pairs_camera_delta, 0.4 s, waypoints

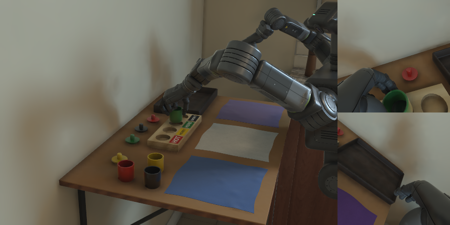R 330 -211 1794, -1 93 36, -94 -13 31, 96, tips 15 -12 123, 21 106 124, 4 106 125, -13 107 122, -28 104 102. L 25 -3 1550, 4 77 63, 98 7 -16, 43, tips 15 -15 124, 23 -73 125, 6 -73 125, -10 -42 56, -22 -42 51. Base. Camera 1531, 1 -93 -36

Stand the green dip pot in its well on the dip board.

R: rotation rx=+0.1 ry=+0.0 rz=+0.0 | L: position x=+0 y=+8 z=+3 grip=-15 thumb thumb_x=+1 thumb_y=-15 thumb_z=-2 index index_x=-1 index_y=+7 index_z=-1 middle middle_x=-1 middle_y=+7 middle_z=-2 ring ring_x=+0 ring_y=+0 ring_z=+0 little little_x=+1 little_y=+1 little_z=+1
